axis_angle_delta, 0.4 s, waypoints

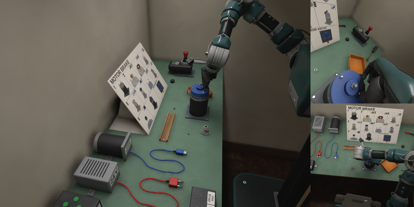R 446 -73 139, 1 0 -100, 22 -98 0, 0, tips 17 35 106, 18 57 108, 7 44 69, -10 41 61, -21 40 55. Base. Camera 422 813 682, 23 -77 -59, -96 -26 -4

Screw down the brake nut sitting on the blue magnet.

position: 0.1 -0.1 0.0; rotation: 0.00 0.01 1.00 36.4; gripper: 0.3; thumb: 0.1 -0.2 0.0; index: 0.0 0.3 0.0; middle: 0.0 0.0 0.0; ring: 0.0 0.0 0.1; little: 0.0 0.0 0.1
base: 0.0 0.0 0.0
